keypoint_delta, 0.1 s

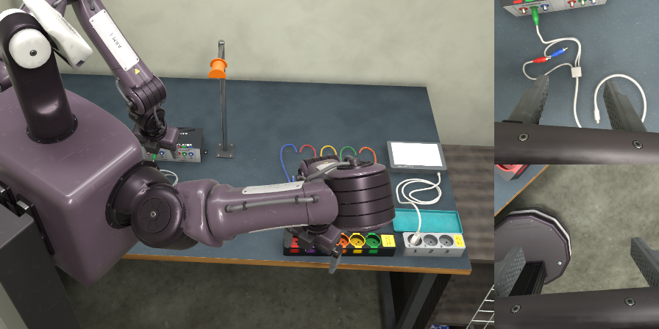R 152 1116 738, 0 100 0, 81 0 -59, 110. L -220 1106 1061, 5 94 33, 96 4 -27, 57. Base. Camera 1297, 0 74 68, 100 0 0

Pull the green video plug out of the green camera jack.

R500500500500500499500500499 L477539523492491526505493511 B500500500
